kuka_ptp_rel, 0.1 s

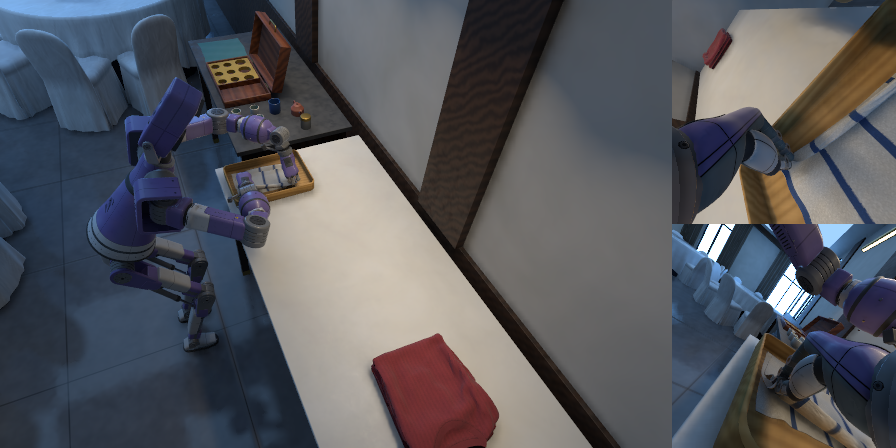R joints 106 33 -105 116 61 -11 9, 384 118 38, 4 45 -89, 7 89 45, 0, tips 16 40 125, 22 51 126, 3 47 124, -13 48 122. L joints 107 30 -80 75 91 -66 -56, 604 85 42, 22 19 -96, 4 98 21, 0, tips 13 -43 124, 22 -50 125, 8 -55 127, -13 -49 122. Torso joints 380. Base. Camera 197 -1350 1416, 27 61 -75, 93 -37 4

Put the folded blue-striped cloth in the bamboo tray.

R: PTP_REL {A1 0.15, A2 0.05, A3 -0.18, A4 -0.02, A5 0.16, A6 0.16, A7 -0.10}
R: GRIP(13.9)
R: SET_thumb({thumb_x -0.6, thumb_y -12.9, thumb_z 2.9})
R: SET_index({index_x 0.2, index_y 9.4, index_z 1.1})
R: SET_middle({middle_x 0.3, middle_y 5.8, middle_z 0.3})
R: SET_ring({ring_x 0.0, ring_y 3.0, ring_z -0.5})
L: PTP_REL {A1 -0.04, A2 -0.09, A3 -0.02, A4 -0.08, A5 -0.04, A6 0.05, A7 0.00}
L: GRIP(9.4)
L: SET_thumb({thumb_x -0.9, thumb_y 12.0, thumb_z 2.8})
L: SET_index({index_x 0.1, index_y -7.5, index_z 1.0})
L: SET_middle({middle_x 0.3, middle_y -6.3, middle_z 0.8})
L: SET_ring({ring_x 0.0, ring_y -3.5, ring_z -0.2})
